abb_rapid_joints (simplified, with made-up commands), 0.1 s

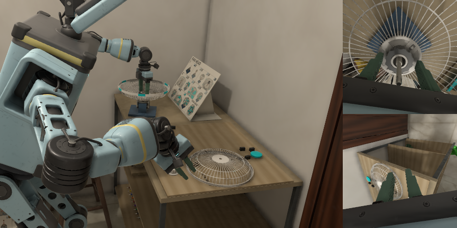R joints 83 75 -72 130 55 -56 127, 477 -291 173, 56 22 -80, -72 -33 -60, 23. L joints 55 87 -43 84 89 -79 19, 391 634 127, 0 0 -100, 39 -92 0, 66. Torso joints 438. Base. Camera 262 -1235 754, 14 92 -37, 99 -13 7
T_ROB_R: MoveAbsJ [83.0,75.4,-71.6,129.9,54.7,-55.9,127.3], v10, fine, tool0;
T_ROB_R: g_MoveTo 23.5;
T_ROB_L: MoveAbsJ [54.9,87.4,-42.7,84.4,89.0,-78.7,19.1], v10, fine, tool0;
T_ROB_L: g_MoveTo 65.7;
Set_torso [437.9];
Set_base [0.0,0.0,0.0];

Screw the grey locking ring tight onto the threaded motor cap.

T_ROB_L: MoveAbsJ [54.3,87.4,-42.0,84.5,88.7,-78.8,46.7], v30, fine, tool0;
Set_base [0.0,-0.2,0.0];
